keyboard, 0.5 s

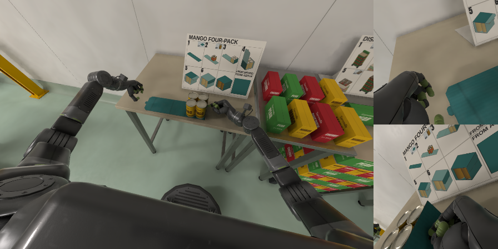R 121 501 460, -96 21 21, 21 0 98, 0, tips 21 43 80, 18 45 123, 6 44 74, -10 40 66, -22 39 60. L -272 511 546, 34 94 -7, -21 0 -98, 21, tips 17 -22 107, 17 -72 108, 6 -43 74, -10 -40 67, -22 -39 60. Base. Head 12 54. Camera 556, -1 83 56, 100 1 0

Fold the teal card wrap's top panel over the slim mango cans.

R> index -1 1 1 L> d16 f38 s4 i3 j13
